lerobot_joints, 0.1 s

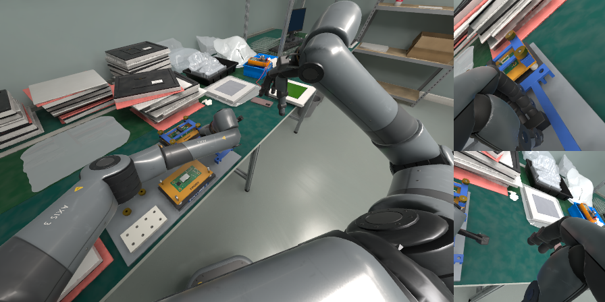R joints 25 71 3 133 67 -97 46, 505 -292 334, 0 0 -100, 100 0 0, 96, tips 17 -13 122, 29 106 123, 6 107 125, -18 107 121. L joints 73 7 -79 67 38 -91 107, 627 -100 78, 0 1 -100, -86 -51 0, 10, tips 17 -32 123, 25 -59 124, 6 -58 125, -13 -40 59. Torso joints 594. Base. Camera 125 -23 596, 63 -19 -75, -29 -96 0
{"right_j1.pos": 24.8, "right_j2.pos": 71.0, "right_j3.pos": 3.2, "right_j4.pos": 132.8, "right_j5.pos": 67.0, "right_j6.pos": -96.9, "right_j7.pos": 45.5, "right_grip.pos": 100, "right_thumb_x.pos": 16.8, "right_thumb_y.pos": -12.7, "right_thumb_z.pos": 121.9, "right_index_x.pos": 29.1, "right_index_y.pos": 106.0, "right_index_z.pos": 123.5, "right_middle_x.pos": 5.6, "right_middle_y.pos": 107.0, "right_middle_z.pos": 124.6, "right_ring_x.pos": -18.0, "right_ring_y.pos": 106.8, "right_ring_z.pos": 121.1, "left_j1.pos": 73.4, "left_j2.pos": 6.9, "left_j3.pos": -78.5, "left_j4.pos": 66.6, "left_j5.pos": 38.3, "left_j6.pos": -91.0, "left_j7.pos": 107.5, "left_grip.pos": 11, "left_thumb_x.pos": 16.9, "left_thumb_y.pos": -32.1, "left_thumb_z.pos": 123.2, "left_index_x.pos": 24.6, "left_index_y.pos": -59.2, "left_index_z.pos": 124.5, "left_middle_x.pos": 5.6, "left_middle_y.pos": -58.4, "left_middle_z.pos": 124.9, "left_ring_x.pos": -13.3, "left_ring_y.pos": -40.3, "left_ring_z.pos": 58.5, "t1.pos": 594.2, "forward.pos": 0.0, "left.pos": 0.0, "turn_left.pos": 0.0}

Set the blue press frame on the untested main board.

{"right_j1.pos": 24.9, "right_j2.pos": 71.1, "right_j3.pos": 3.1, "right_j4.pos": 132.9, "right_j5.pos": 67.0, "right_j6.pos": -97.0, "right_j7.pos": 45.6, "right_grip.pos": 100, "right_thumb_x.pos": 16.8, "right_thumb_y.pos": -12.7, "right_thumb_z.pos": 121.9, "right_index_x.pos": 29.1, "right_index_y.pos": 105.9, "right_index_z.pos": 123.5, "right_middle_x.pos": 5.6, "right_middle_y.pos": 107.0, "right_middle_z.pos": 124.6, "right_ring_x.pos": -18.0, "right_ring_y.pos": 106.8, "right_ring_z.pos": 121.1, "left_j1.pos": 72.9, "left_j2.pos": 13.7, "left_j3.pos": -76.6, "left_j4.pos": 77.5, "left_j5.pos": 37.7, "left_j6.pos": -92.5, "left_j7.pos": 103.9, "left_grip.pos": 0, "left_thumb_x.pos": 18.8, "left_thumb_y.pos": -54.9, "left_thumb_z.pos": 114.5, "left_index_x.pos": 23.6, "left_index_y.pos": -48.1, "left_index_z.pos": 120.4, "left_middle_x.pos": 5.6, "left_middle_y.pos": -46.6, "left_middle_z.pos": 119.5, "left_ring_x.pos": -13.2, "left_ring_y.pos": -40.3, "left_ring_z.pos": 59.3, "t1.pos": 594.2, "forward.pos": 0.0, "left.pos": 0.0, "turn_left.pos": 0.0}
